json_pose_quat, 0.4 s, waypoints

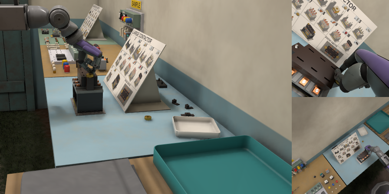R 672 223 153, -4 0 -100, 91 42 -3, 0, tips 25 52 112, 18 58 121, 7 32 70, -8 29 64, -17 31 57. Base. Camera 958 -906 479, -6 94 -34, 99 9 5
{"arm": {"position": [0.672, 0.223, 0.153], "rotation": [0.014, -0.540, -0.842, 0.011], "gripper": 0.000, "thumb": [0.025, 0.052, 0.112], "index": [0.018, 0.058, 0.121], "middle": [0.007, 0.032, 0.070], "ring": [-0.008, 0.029, 0.064], "little": [-0.017, 0.031, 0.057]}, "base": [0.000, 0.000, 0.000]}

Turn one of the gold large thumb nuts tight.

{"arm": {"rotation": [0.012, -0.542, -0.840, 0.013], "thumb": [0.020, 0.065, 0.106], "index": [0.023, 0.026, 0.105], "little": [-0.016, 0.030, 0.059]}, "base": [0.000, 0.000, 0.001]}
